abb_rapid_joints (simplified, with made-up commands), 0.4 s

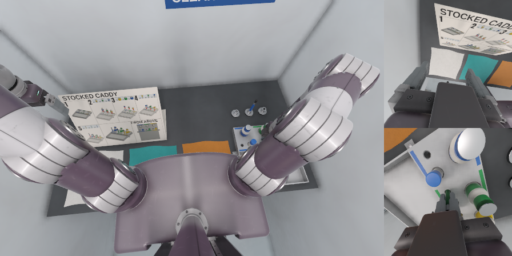R joints 48 22 57 97 -1 4 -122, 241 -392 73, -1 1 -100, 96 -27 -1, 11. L joints 45 26 -7 109 0 52 -45, 336 463 342, 0 0 -100, 0 -100 0, 94. Torso joints 801. Base. Head -6 66. Camera 1 -6 854, 40 -4 -91, -10 -100 0
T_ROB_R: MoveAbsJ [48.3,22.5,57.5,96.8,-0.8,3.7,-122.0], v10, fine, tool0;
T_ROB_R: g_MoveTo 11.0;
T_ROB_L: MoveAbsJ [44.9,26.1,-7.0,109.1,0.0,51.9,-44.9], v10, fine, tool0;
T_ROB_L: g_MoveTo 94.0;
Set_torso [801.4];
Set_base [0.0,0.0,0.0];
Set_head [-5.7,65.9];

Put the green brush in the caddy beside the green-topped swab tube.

T_ROB_R: MoveAbsJ [48.3,21.5,59.7,95.0,-1.2,4.1,-121.7], v30, fine, tool0;
T_ROB_R: g_MoveTo 0.0;
T_ROB_L: MoveAbsJ [44.8,26.2,-7.1,109.2,0.0,51.9,-44.8], v10, fine, tool0;
